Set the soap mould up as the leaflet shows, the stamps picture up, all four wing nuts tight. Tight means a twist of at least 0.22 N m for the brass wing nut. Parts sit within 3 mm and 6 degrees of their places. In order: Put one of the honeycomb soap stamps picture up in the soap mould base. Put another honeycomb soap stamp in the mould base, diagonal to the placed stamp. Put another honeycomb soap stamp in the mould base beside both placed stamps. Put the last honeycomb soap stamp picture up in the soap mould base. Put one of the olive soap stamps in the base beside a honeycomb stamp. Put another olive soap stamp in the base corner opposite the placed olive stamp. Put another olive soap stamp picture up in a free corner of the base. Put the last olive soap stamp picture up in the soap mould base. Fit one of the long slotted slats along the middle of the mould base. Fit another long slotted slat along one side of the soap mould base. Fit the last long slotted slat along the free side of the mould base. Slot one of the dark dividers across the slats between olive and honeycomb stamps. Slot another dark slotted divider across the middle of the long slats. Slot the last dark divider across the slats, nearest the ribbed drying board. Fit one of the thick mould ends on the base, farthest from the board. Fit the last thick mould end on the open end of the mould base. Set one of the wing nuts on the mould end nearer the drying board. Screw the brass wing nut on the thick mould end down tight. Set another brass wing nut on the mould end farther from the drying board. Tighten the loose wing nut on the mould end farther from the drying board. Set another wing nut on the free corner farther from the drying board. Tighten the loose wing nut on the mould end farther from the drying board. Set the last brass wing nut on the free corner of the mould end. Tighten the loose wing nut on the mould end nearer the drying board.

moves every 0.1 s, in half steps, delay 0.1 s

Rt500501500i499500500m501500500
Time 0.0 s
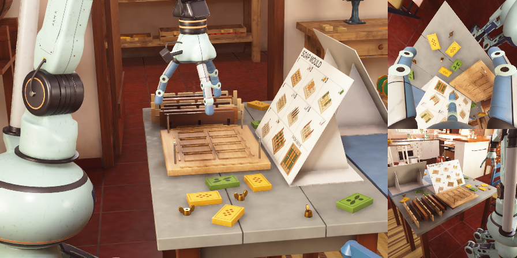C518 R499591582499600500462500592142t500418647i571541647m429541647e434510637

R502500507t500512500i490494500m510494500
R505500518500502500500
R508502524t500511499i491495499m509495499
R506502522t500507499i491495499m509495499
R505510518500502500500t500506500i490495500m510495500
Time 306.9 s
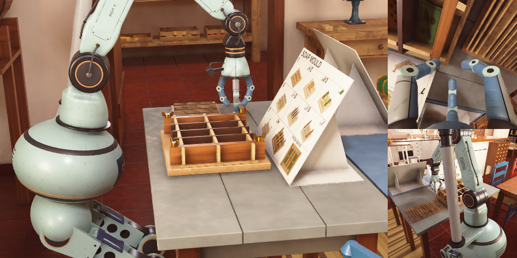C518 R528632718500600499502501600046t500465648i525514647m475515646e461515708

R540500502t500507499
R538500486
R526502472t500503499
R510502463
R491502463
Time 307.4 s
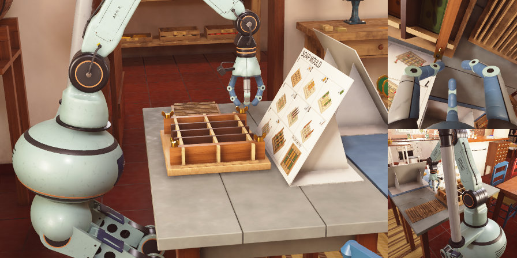C518 R537632717500600500502500600039t500475646i525514647m475515646e466518709

R475500471t500496501
R463500484t500494502
R456502500
R461506518t500494502
R475504532t500497501
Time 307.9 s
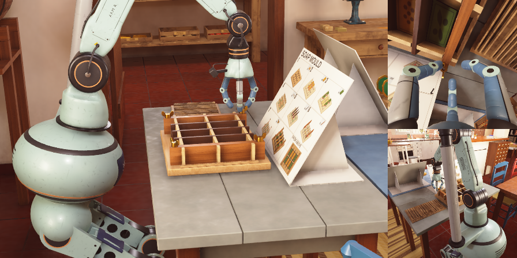C518 R530632713500600500501500600043t500469647i525514647m475515646e462516707

R494500536
R512500534t500503499
R527500523t500505499
R538502512
R539500493t500506499
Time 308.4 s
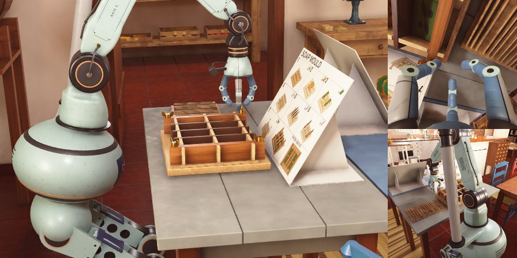C518 R531633720500600500502500600044t500468647i525514647m475515646e463516709

R533500477t500504499
R519500466
R502502463
R482502469t500496501
R470502480t500499501i496498500m503498500
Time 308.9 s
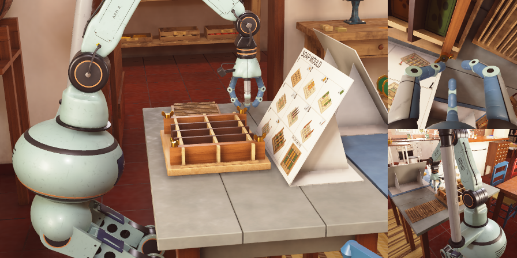C518 R536633714500600500502500600038t500476645i525514647m475515646e466518708

R481498479
R497496477t500497501i495497499m507495500
R505498483i495497499m504498500
Ri495497500m504498500
Rm504498500
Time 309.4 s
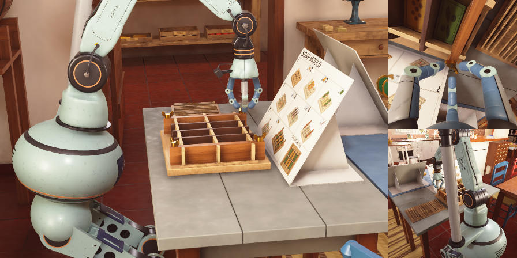C518 R534632709500600500502500600032t500473646i520511646m480511646e464517706

Rt500503499i498499499m503498499
Rt500503500i499499500m502499500
Rt500504500
Rt500503501
Rt500504500
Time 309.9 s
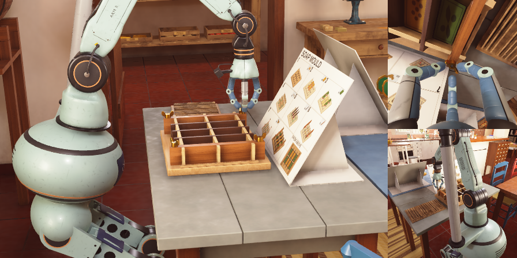C518 R534632709500600500502500600026t500476646i517510646m483510646e464517706

Rt500504500
Rt500503499i494497498m505497498
Rt500502500i499500500m500499500
Rt500503499i495498498m504497498
Rt500500501i502502501m498501501
Rt500500501
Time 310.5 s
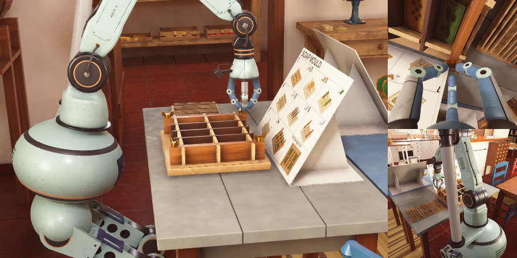C518 R534632709500600500502500600017t500482646i513508645m486508645e464517706

hold
hold
R501500496500542500500i501500500
R503500491500584500500
R503500491501604501500
R500500492501610501500
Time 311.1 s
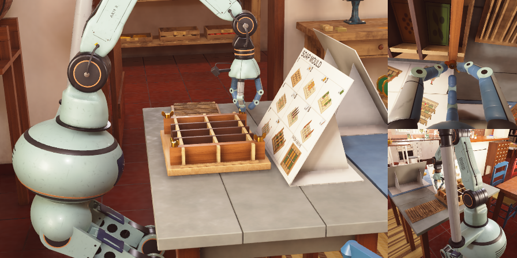C518 R535632708500600500541500591022t500481647i517510647m484509646e464517706

R497500492500612500500
R494500492500612500500
R493500493500612500500
R494500494501610501500t500499500
R493500496501612501500
